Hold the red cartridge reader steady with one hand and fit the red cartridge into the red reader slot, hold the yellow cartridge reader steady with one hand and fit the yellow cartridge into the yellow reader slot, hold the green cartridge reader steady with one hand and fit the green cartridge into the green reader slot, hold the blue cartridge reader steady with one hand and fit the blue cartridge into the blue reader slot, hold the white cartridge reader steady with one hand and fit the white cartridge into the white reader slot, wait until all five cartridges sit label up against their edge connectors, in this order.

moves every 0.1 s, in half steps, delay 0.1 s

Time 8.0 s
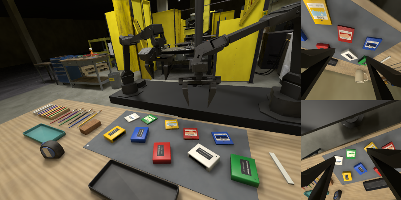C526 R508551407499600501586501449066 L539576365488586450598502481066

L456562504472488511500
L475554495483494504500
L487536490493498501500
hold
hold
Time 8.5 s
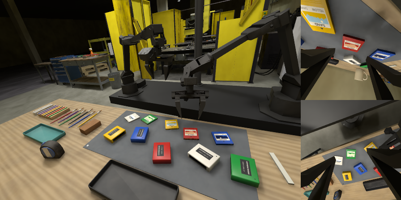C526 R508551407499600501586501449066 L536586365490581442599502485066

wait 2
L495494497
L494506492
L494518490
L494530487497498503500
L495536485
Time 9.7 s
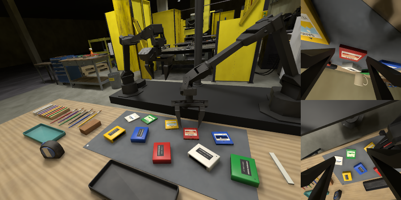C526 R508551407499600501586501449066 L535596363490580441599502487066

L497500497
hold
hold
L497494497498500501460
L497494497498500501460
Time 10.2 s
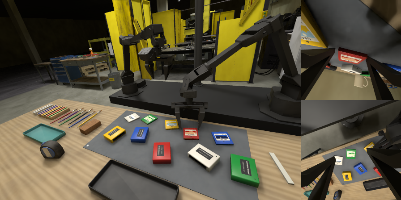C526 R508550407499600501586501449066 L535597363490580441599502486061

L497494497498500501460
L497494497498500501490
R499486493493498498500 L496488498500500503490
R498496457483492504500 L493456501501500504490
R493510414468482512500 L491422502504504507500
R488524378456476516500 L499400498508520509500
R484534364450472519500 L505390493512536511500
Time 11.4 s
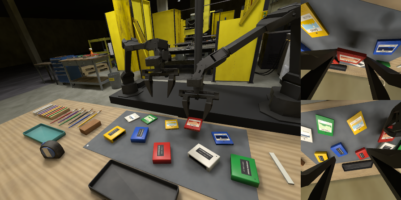C526 R505565370488589455597500475066 L541582360471588462583503444056

R486544357447470509500 L519452494514548507500
R491542376453476506500 L516454494512546505500
R498540399462482501500 L516454494511542504500
R504536434473488499500 L515458495507534502500
R507524459 L510460497505526503500
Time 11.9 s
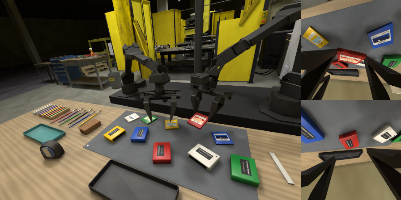C526 R503577348493573432600500490066 L544578359464591479561506421056

R506504479490496498500 L506466500
hold
hold
hold
hold
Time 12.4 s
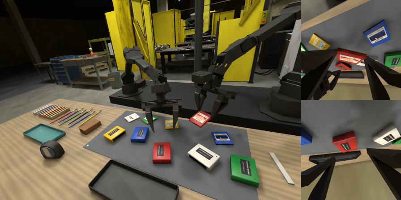C526 R504581345495571430600499492066 L546576359463592484554507416056

R495496491
R491510489497500500500
R484526487
R480532488
R482530489
R488524489497500500500
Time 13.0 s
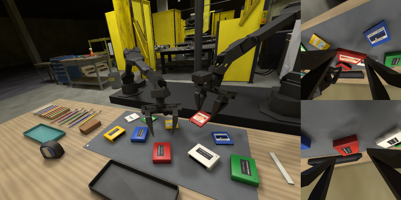C526 R502587344495571430600499492066 L546576359463592484554507416056

R494514490
R499504490
hold
hold
hold
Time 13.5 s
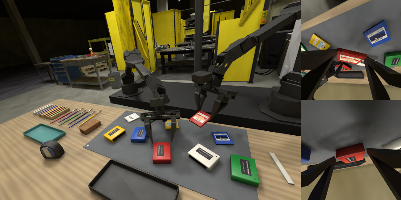C526 R501593344495572431600500493066 L546576359463592484554507416056

R499476490493500498500
hold
hold
R499478493496500498460
R499478493496500498460
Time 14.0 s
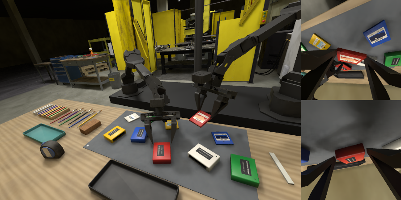C526 R501592343495571430600500493059 L546576359463592484554507416056

R500478494496500498460
R502478493496500498490
R502470493495500497490 L493476501498504507500
R503430492492500497490 L467480520495522512500
R506390498492500494500 L437482540494540521500
R502372527498502494500 L413486561492556528500
R497364561505506493500 L402488567492562531500
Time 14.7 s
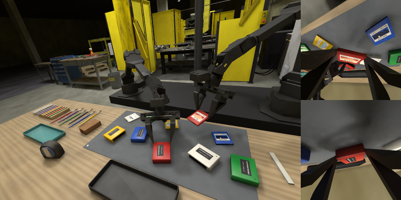C526 R501589345495573432600500492059 L540576364455589490536508407056

R486380601512510492500 L404484563493560532500
R477410630519514492500 L411482555498554531500
R472430642515516493500 L417480550501548528500
R467440646505516496500 L420482548502544527500
R464452646494516500500 L424482546504542526500
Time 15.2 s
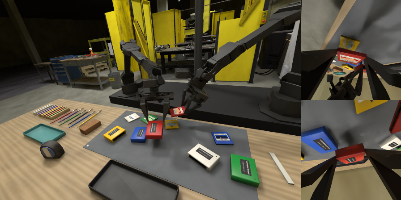C526 R495578369490582443598499482059 L524577376440580509493506400056

R463462645484514503500 L424480544504542523500
R465472635478512505500 L423480539504532517500
R466480621474512506500 L425480535503520510500
R467482597477508507500 L434482527
R472482572481506506500 L447482521
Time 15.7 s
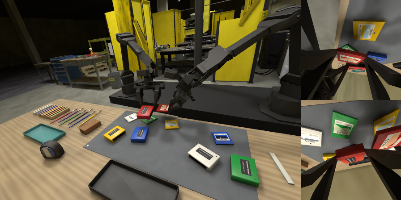C526 R488577394481577439595499469059 L512577383437574523472506404056

R478480542485502505500 L462484514
L472484508
L480482504501500504500
hold
hold
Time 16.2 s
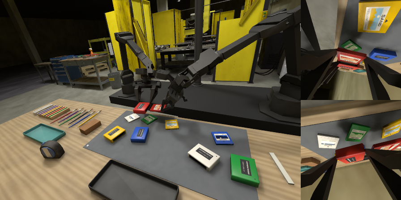C526 R485578402477573435595501468059 L506577385438574524471507405056

L491480502
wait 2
L486480502500500506500
L480480501501500507500
L474480501499500508500
L474480501
L473480499
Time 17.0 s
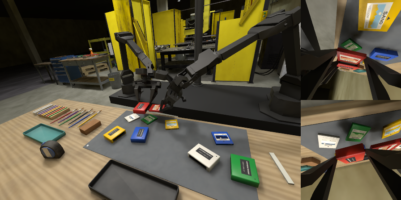C526 R485578402477573435595501468059 L505578385437574524471507405056

L473480502
L477480504
L481480506
L482478507
L482478507
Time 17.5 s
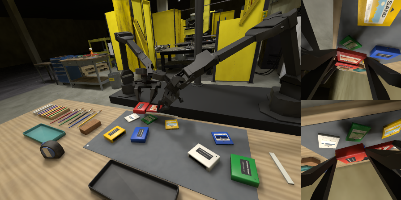C526 R485578402477573435595501468059 L502578385437574524471506405056

L480478507
L475478508
R507476499495498497500 L471476512
R511474501495496497500 L469474513501502507500
R517474501 L469474516
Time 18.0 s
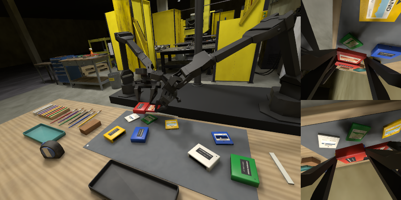C526 R485578402477573435595501468059 L499577387437573524471506405056

R518474503493494495500 L470476518502502506500
L476478515
hold
R512474498
hold
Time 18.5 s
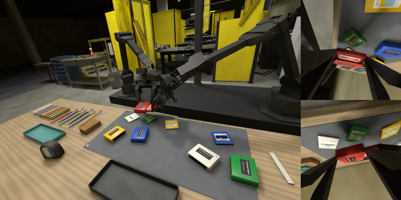C526 R485578402478573435595501468059 L496578388437573525470507405056

R519472497 L488474510
R537470497490486495500 L481462530505500509500
R561468498489478493500 L473450555509502513500
R586466503488468492500 L468442577511504517500
R610464509488462492500 L467438594513508518500
R615462512486460493500 L469438600
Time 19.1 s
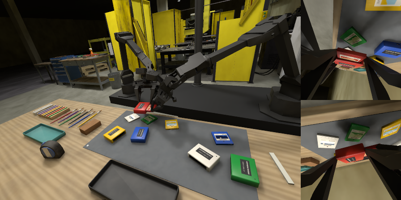C526 R485578401479572434595499469059 L495577388436572526472509404056

R610464514488464495500 L472440597
R583470514492474497500 L480448572503510513500
R553476510495486497500 L486456546499508511500
R522482507499498498500 L492464518494506508500
R497488505500506500500 L495470497491506505500
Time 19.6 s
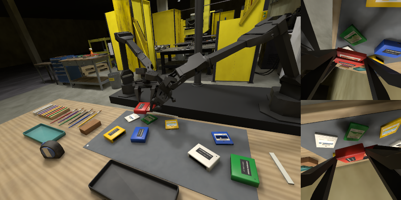C526 R485578401479572434595499470059 L495577388436572526472509404056

R498486501 L493468495
R505482496497500500500 L493466498
R505482493 L492466499498500507500
R505484493497496500500 L492468499
L492468499499500508500
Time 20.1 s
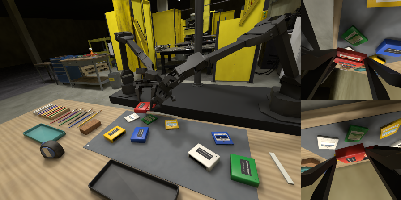C526 R486578402478572434595499468059 L495577389437573525470507405056

hold
hold
L492468499499500508510
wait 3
L497466497
L518458490
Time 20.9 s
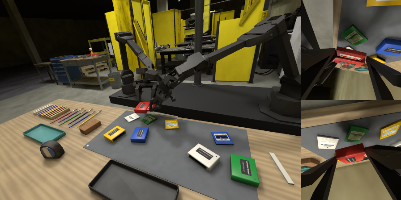C526 R486578402479572435595500469059 L495577389437573525469506405066

L546450479499496508500
L570446474498484507500
R507484486 L583446477498468507500
R514484454495496497500 L576460488500460506500
R522488415493492495500 L562470499497458505500
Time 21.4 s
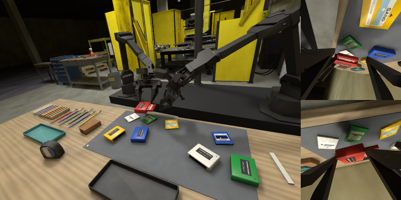C526 R486578401479572434595500469059 L508576385435574516484508402066

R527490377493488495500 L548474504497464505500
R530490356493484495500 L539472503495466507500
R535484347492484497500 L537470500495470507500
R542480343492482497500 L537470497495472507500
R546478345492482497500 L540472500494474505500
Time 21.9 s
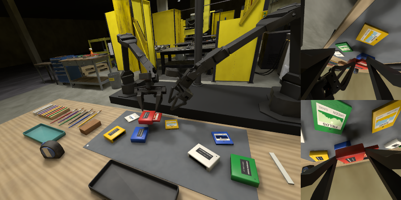C526 R493579372487572431598500482059 L518577385435576497515508401066

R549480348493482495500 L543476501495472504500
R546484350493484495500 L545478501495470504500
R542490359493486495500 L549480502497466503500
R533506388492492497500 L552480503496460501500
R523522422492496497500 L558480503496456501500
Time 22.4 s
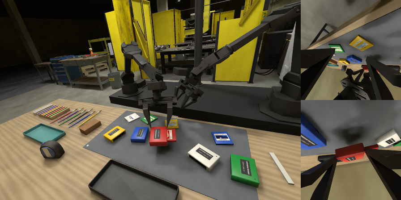C526 R502583346495570429600500493049 L528579386441578479542508410066

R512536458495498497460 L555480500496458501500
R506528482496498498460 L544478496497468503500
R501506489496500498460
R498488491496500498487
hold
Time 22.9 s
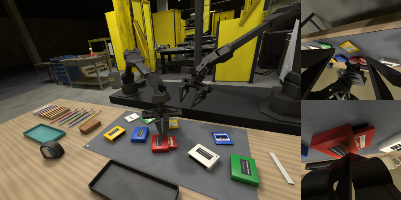C526 R503590344496571429600500494000 L535579385447578468557506418066

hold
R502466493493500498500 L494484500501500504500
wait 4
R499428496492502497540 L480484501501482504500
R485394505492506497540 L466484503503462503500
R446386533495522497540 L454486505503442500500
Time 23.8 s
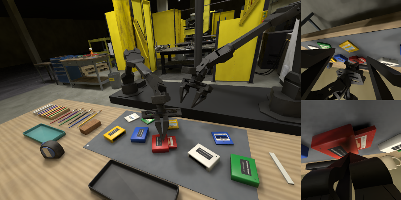C526 R502590344495571430600500493022 L535579385448578466562507422066

R406392562497538497529 L448486507503436497500
R371418586502550496500 L447486506502430496500
R352436598503556497500 L446486501502428496500
R350438602503556497500 L448486500502428496500
R356440602503554497500 L449488499502430496500
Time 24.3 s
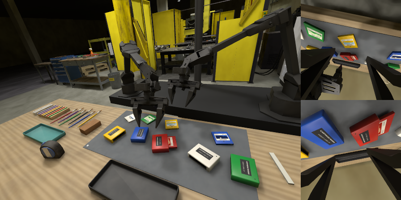C526 R483580359477574437594499465066 L525579385472581448591505459066

R368450595503550497500 L455500496500436497500
R386466582502544496500 L462516490500444497500
R421498552502530499500 L474528488500462497500
R460520524500514500500 L485530489
R487518506 L492518494
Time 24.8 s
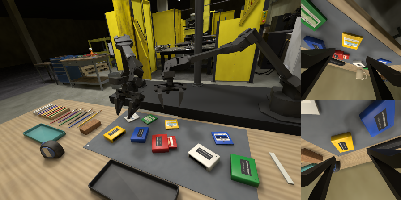C526 R460579375461578452578500437066 L518585384498581442600500496066

R500508497 L493502498500498503500
R500502497
hold
hold
hold
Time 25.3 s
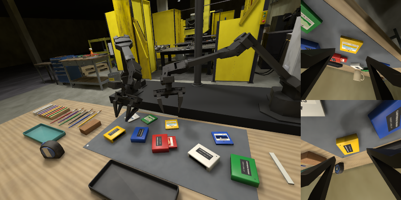C526 R459582375460578452578501437066 L518588384500581442600499498066

R496506495 L489496496
R494518492498500501500 L487506490497500505500
R489532491500502500500 L484516487
R484536490 L483518486
R485536492 L487520488
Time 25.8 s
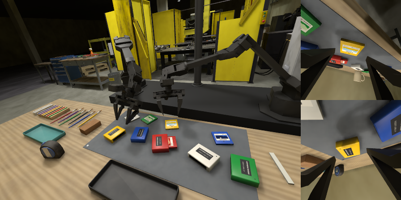C526 R458587375460578452577501437066 L517591383499580441600499498066

R488532495 L490520488
R493526495498500501500 L492514491
R496518495 L496512493
hold
hold
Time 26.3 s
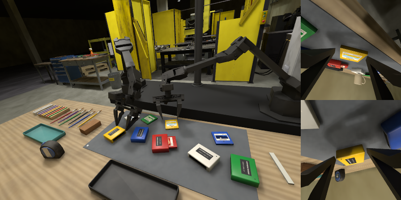C526 R457593374459578453577502436066 L517596382499581441600500498066

hold
R497494497
L496490495
L495478497501500507500
L493466498502500509500
L493462498
hold
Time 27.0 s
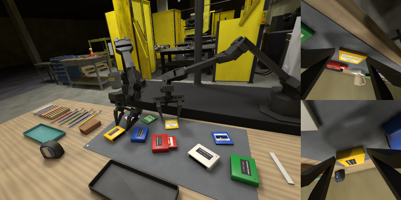C526 R457593374459578453577502436066 L517597382499581441600500498066

hold
hold
L492458499
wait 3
R497494497497500500460 L492458499501500510460
R497492497497500500460 L492458499501500510460
R499492496497500500490 L492458499501500510460
R497492497497500500490 L492458499501500510490
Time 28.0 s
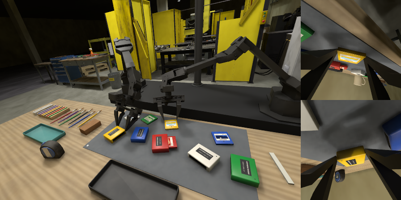C526 R457593374459578453577502436059 L517597382499581441600500498056

R500476494496500498490 L487444500502500512490
R505446488493500498500 L484416503503502510490
R513424491493498498500 L484394503506516510500
R521406503493494498500 L487382500509534511500
R538400517490488498500 L490392498513552512500
R558414534489482496500 L495414494516566510500
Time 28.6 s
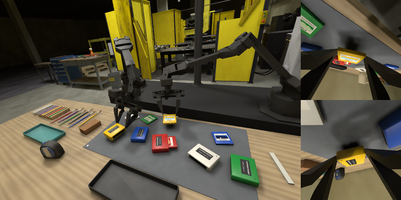C526 R459587375461579452579502438059 L516586382490583445598500482056

R571438555490476498500 L494428492516574510500
R580454566493474498500 L492434494516576510500
R581456570493472498500 L490436495513576510500
R582456572492472497500 L490438498510578512500
R581456573492472497500 L492442499506576513500
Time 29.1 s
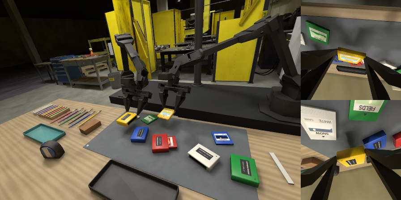C526 R473582389469579446588502452059 L515580381466588467573503432056

R578458573492472497500 L493444501504574517500
R567460566493476498500 L493448501503568519500
R551464554493480495500 L492452499500564521500
R533468535 L492454499500558524500
R516472518 L492456499500552524500
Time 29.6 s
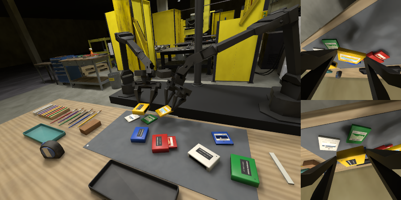C526 R486579402479578441594500467059 L514577381449585490529506404056

R508476506495498497500 L493456501501546526500
L494456500502540524500
L494458500502536524500
L496458498504534523500
L496466498504532520500
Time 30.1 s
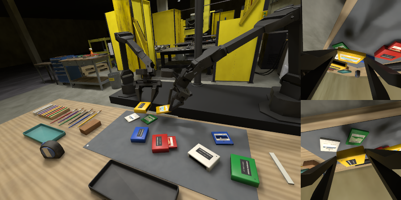C526 R486579403479578441594500467059 L514576382440579508494506400056

L494482500503532516500
L482484507505530515500
L462482517503526513500
L447480524503518510500
L443474522502510509500
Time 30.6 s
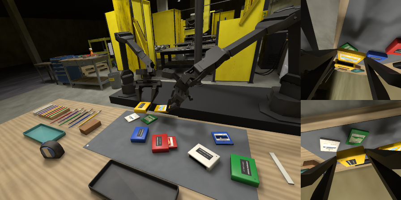C526 R486579403479578441594500467059 L510576383437575522473506404056

L455476518
L468480512501502504500
L478480505
hold
L487480500
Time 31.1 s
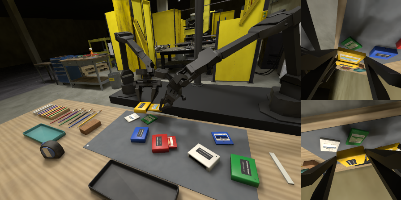C526 R486579403479578441594500467059 L505576385437574524471506405056

hold
hold
hold
L486480499500504506500
L482480497499506508500
L480482498
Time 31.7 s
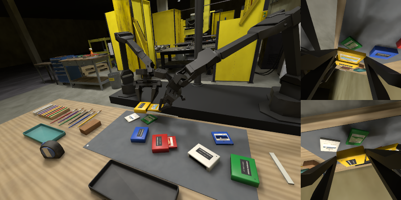C526 R486579403479578441594500467059 L504576386438574525469506405056

L480482501500502506500
L481480503
L481480506
L479478510
R504476499 L477478509
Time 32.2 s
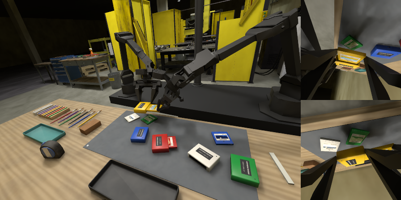C526 R486579403479578441594500467059 L502576386438574525468506405056

R507476499495496497500 L474478512
R510476499 L470476515501502507500
R513476500495494497500 L469478516
R514476501 L470478515502502506500
L476478512
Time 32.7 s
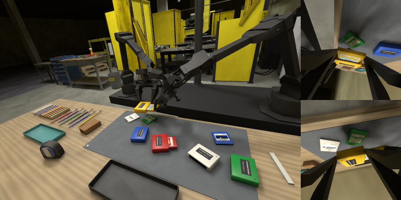C526 R487578403480578441595500468059 L498576388437573526468506406056

R510476499493496495500
hold
R513476500
hold
R516474500 L488474510501500507500
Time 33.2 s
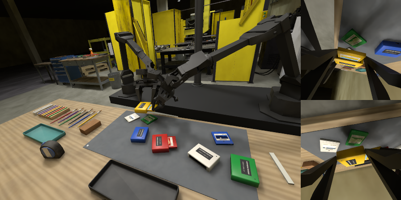C526 R487579403480578441595500468059 L497577388438574527467507406056

R537474500493488495500 L479460531505502509500
R559474502492480494500 L470446554509502513500
R583470505489472491500 L466438577513504515500
R606466510487464490500 L464434594514506517500
R614466513488462492500 L467434600514508517500
R610466514 L472436597
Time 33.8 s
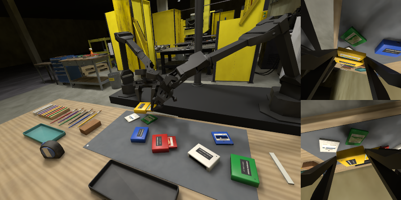C526 R487579402482578440594497467059 L495576388437573527469509405056

R581472512493472498500 L480446575506508513500
R549478508496482501500 L485454547501506510500
R520482504498492501500 L490462519495504507500
R497486503501502504500 L493470495491504505500
R498484501500500503500 L493468495
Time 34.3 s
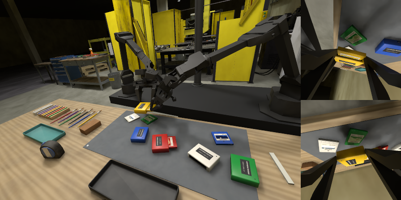C526 R487579403481578441594497467059 L495576388438573527468508405056

R503482497498496501500 L490464498497502508500
R505482496 L490464498
L490464498
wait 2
R505482493 L490464498498500510510
hold
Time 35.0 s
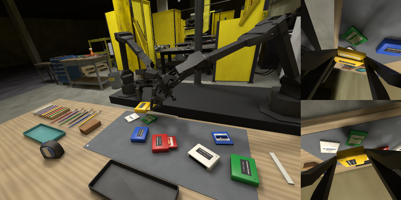C526 R487579403481579441594498466059 L496576389438574527467507406056

hold
L492466499499500508500
L503460492
L524452482501498507500
L551446461500490506500
